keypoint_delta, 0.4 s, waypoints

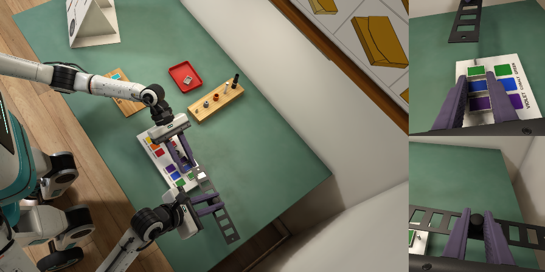R 127 972 251, 73 57 38, 47 0 -88, 21. L 43 1046 383, 46 58 -67, -82 -1 -57, 31. Camera 1080, 8 90 43, 100 -9 0

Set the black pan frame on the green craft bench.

R500500500504500492495500509 L500494501490501495508501508
